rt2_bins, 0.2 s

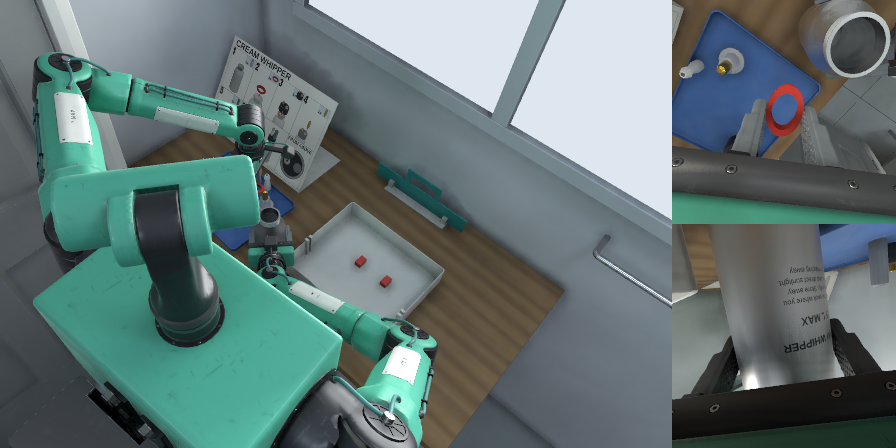R 502 290 108, 69 66 -30, -69 72 0, 79. L 528 365 214, 1 0 -100, -95 -32 -1, 33. Base. Camera -99 -277 1270, 51 31 -80, 60 -79 7

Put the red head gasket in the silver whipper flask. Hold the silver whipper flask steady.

0 128 128 128 128 128 128 95 112 95 139 128 128 101 183 128 128 128
